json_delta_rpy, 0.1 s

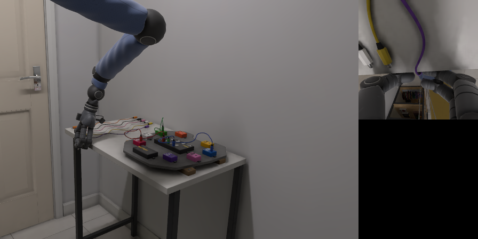R 621 -117 796, -22 22 -95, -55 -83 -6, 14, tips 0 -19 158, 15 18 160, -15 17 160. Base. Camera -452 -1096 1335, 88 39 -27, 42 -91 6

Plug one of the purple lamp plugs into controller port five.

{"arm": {"grip": 0.03}}
